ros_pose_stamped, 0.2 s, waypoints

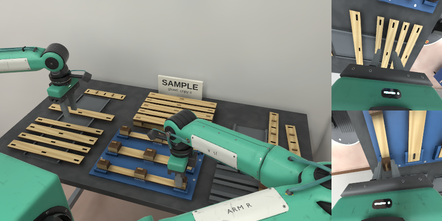R 475 -245 47, 0 0 -100, 99 11 0, 24. L 542 205 128, 0 0 -100, -99 -11 0, 34. Base. Camera -54 -440 731, 73 33 -60, 40 -91 -1
right_pose: {position: {x: 0.4749, y: -0.2452, z: 0.0474}, orientation: {x: 0.668, y: 0.744, z: -0.001, w: 0.001}}
right_gripper: {position: 0.0238}
left_pose: {position: {x: 0.5418, y: 0.2050, z: 0.1281}, orientation: {x: 0.745, y: -0.667, z: 0.003, w: 0.000}}
left_gripper: {position: 0.0338}
base: {forward: 0.0000, left: 0.0000, turn_left: 0.000}

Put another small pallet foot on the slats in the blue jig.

right_pose: {position: {x: 0.4749, y: -0.2452, z: 0.0434}, orientation: {x: 0.670, y: 0.743, z: -0.003, w: 0.000}}
right_gripper: {position: 0.0000}
left_pose: {position: {x: 0.5420, y: 0.2056, z: 0.1279}, orientation: {x: 0.746, y: -0.666, z: 0.001, w: 0.002}}
base: {forward: 0.0001, left: 0.0006, turn_left: 0.000}
